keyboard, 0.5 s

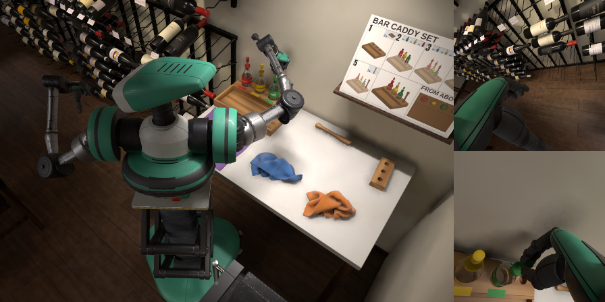R 236 958 1318, -2 100 1, 84 1 54, 5, tips 15 37 123, 24 54 125, 6 60 124, -11 43 55, -22 42 51. L -660 967 1109, 0 100 0, -3 0 -100, 96, tips 15 12 123, 21 -106 124, 4 -106 125, -13 -107 122, -28 -104 102. Base. Camera 1169, -1 77 64, 100 1 0

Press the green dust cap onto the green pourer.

R> r5 w1 x5 thumb -1 -6 3 index 0 2 1 middle 0 3 1
